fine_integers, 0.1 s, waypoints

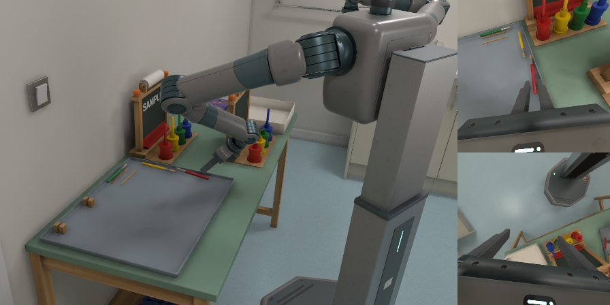R 423 -385 1190, 1 0 -100, 0 100 0, 128. L 519 245 814, 60 24 -76, 38 -92 0, 20. Base. Camera -676 1199 1671, 66 -59 -46, -64 -76 6
42318,-38486,118965,9,31360,-36,12800,51919,24528,81409,-27804,-5542,-10181,1952,0,0,0

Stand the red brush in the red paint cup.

42338,-38450,118949,12,31426,-3,12800,51799,24458,79317,-27919,-5566,-10150,1952,21,-29,-3
